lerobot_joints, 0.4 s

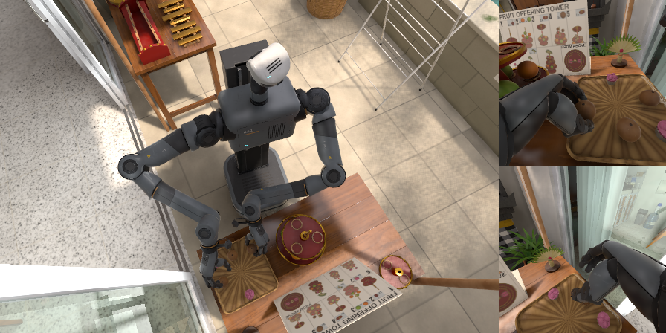R joints 23 89 -41 128 28 -58 131, 587 -307 225, 44 36 -82, 63 -77 0, 45, tips 16 16 123, 26 78 125, 6 77 124, -13 40 67. L joints 67 14 -94 96 18 -83 150, 508 -171 84, 24 -42 -88, -87 -50 0, 38, tips 17 -19 123, 26 -75 124, 6 -73 124, -13 -41 62. Torso joints 625. Base. Camera 616 -181 1335, -36 8 -93, 28 96 -3
{"right_j1.pos": 22.9, "right_j2.pos": 88.7, "right_j3.pos": -40.5, "right_j4.pos": 128.2, "right_j5.pos": 27.6, "right_j6.pos": -58.2, "right_j7.pos": 131.0, "right_grip.pos": 47, "right_thumb_x.pos": 16.4, "right_thumb_y.pos": 15.6, "right_thumb_z.pos": 123.4, "right_index_x.pos": 26.3, "right_index_y.pos": 77.6, "right_index_z.pos": 124.6, "right_middle_x.pos": 5.6, "right_middle_y.pos": 77.3, "right_middle_z.pos": 124.3, "right_ring_x.pos": -13.1, "right_ring_y.pos": 40.3, "right_ring_z.pos": 66.6, "left_j1.pos": 67.2, "left_j2.pos": 14.5, "left_j3.pos": -94.4, "left_j4.pos": 95.9, "left_j5.pos": 18.3, "left_j6.pos": -83.1, "left_j7.pos": 150.3, "left_grip.pos": 40, "left_thumb_x.pos": 16.9, "left_thumb_y.pos": -19.5, "left_thumb_z.pos": 123.4, "left_index_x.pos": 26.1, "left_index_y.pos": -74.6, "left_index_z.pos": 124.4, "left_middle_x.pos": 5.6, "left_middle_y.pos": -73.3, "left_middle_z.pos": 124.1, "left_ring_x.pos": -13.2, "left_ring_y.pos": -40.6, "left_ring_z.pos": 62.5, "t1.pos": 625.2, "forward.pos": 0.0, "left.pos": 0.0, "turn_left.pos": 0.0}

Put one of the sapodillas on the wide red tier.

{"right_j1.pos": 22.9, "right_j2.pos": 88.7, "right_j3.pos": -40.5, "right_j4.pos": 128.2, "right_j5.pos": 27.6, "right_j6.pos": -58.2, "right_j7.pos": 131.0, "right_grip.pos": 48, "right_thumb_x.pos": 16.5, "right_thumb_y.pos": 15.0, "right_thumb_z.pos": 123.4, "right_index_x.pos": 26.9, "right_index_y.pos": 78.4, "right_index_z.pos": 124.6, "right_middle_x.pos": 5.6, "right_middle_y.pos": 77.9, "right_middle_z.pos": 124.3, "right_ring_x.pos": -13.1, "right_ring_y.pos": 40.3, "right_ring_z.pos": 66.7, "left_j1.pos": 73.6, "left_j2.pos": 24.5, "left_j3.pos": -86.5, "left_j4.pos": 102.4, "left_j5.pos": 28.1, "left_j6.pos": -81.6, "left_j7.pos": 138.7, "left_grip.pos": 23, "left_thumb_x.pos": 17.7, "left_thumb_y.pos": -30.5, "left_thumb_z.pos": 121.6, "left_index_x.pos": 25.1, "left_index_y.pos": -68.3, "left_index_z.pos": 123.4, "left_middle_x.pos": 5.6, "left_middle_y.pos": -66.9, "left_middle_z.pos": 122.8, "left_ring_x.pos": -13.2, "left_ring_y.pos": -41.1, "left_ring_z.pos": 58.1, "t1.pos": 625.1, "forward.pos": 0.0, "left.pos": 0.0, "turn_left.pos": 0.0}
